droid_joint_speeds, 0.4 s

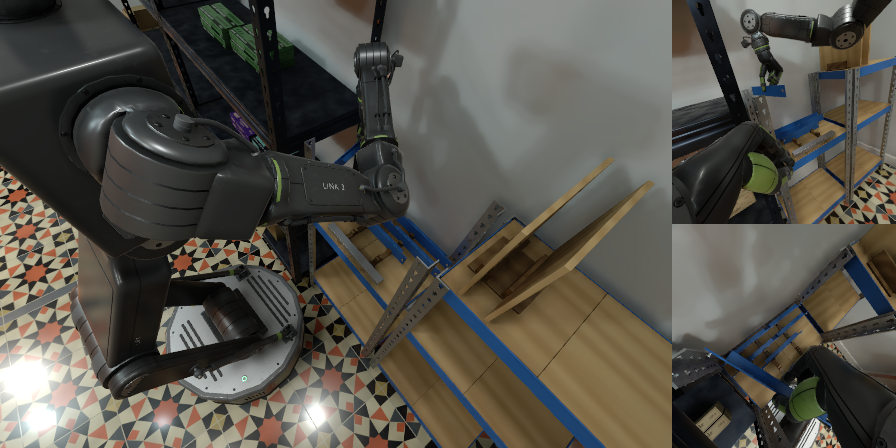R joints 55 14 -53 84 44 -114 130, 505 -69 295, -7 46 -88, 14 -87 -47, 0, tips 15 35 124, 17 53 126, 7 45 62, -10 43 56, -22 42 51. L joints -44 39 -26 135 9 -16 28, 194 62 224, 12 -57 -81, -89 30 -34, 0, tips 14 -42 123, 22 -51 125, 4 -49 125, -12 -51 122, -28 -53 110. Torso joints 465. Base. Camera 20 -465 828, 41 39 -83, 75 -66 5

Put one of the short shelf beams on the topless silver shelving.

[0.05, -0.11, -0.09, -0.09, 0.09, 0.04, 0.41, 1.00, 0.000, 0.000, 0.000, 0.000, 0.000, 0.000, 0.000, 0.000, 0.000, 0.000, 0.000, 0.000, 0.000, 0.000, 0.000, 0.00, 0.00, 0.00, -0.01, 0.00, 0.00, 0.00, 1.00, 0.000, 0.000, 0.000, 0.000, 0.000, 0.000, 0.000, 0.000, 0.000, 0.000, 0.000, 0.000, 0.000, 0.000, 0.000, 0.002, 0.000, 0.000, 0.000]
